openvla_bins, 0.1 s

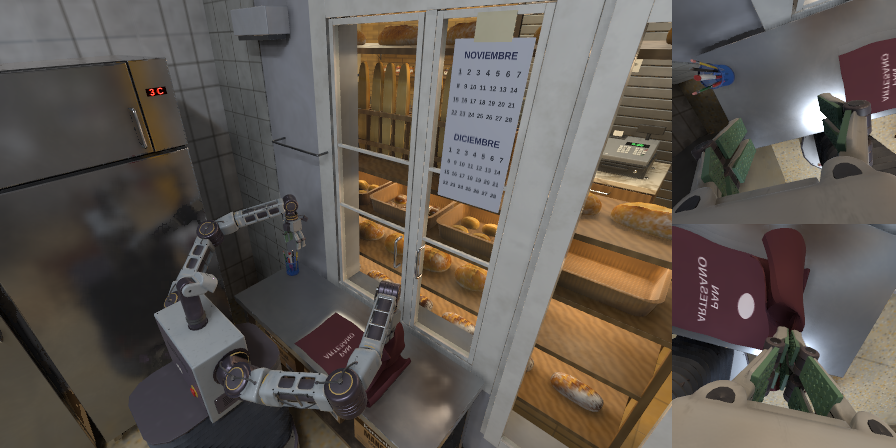R 203 446 1367, 4 86 50, 69 34 -64, 3. L -217 99 1804, 4 87 49, 70 33 -64, 90. Camera 1944, -4 -87 -50

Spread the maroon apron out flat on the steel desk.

130 129 126 128 128 128 11 128 128 128 128 128 128 206
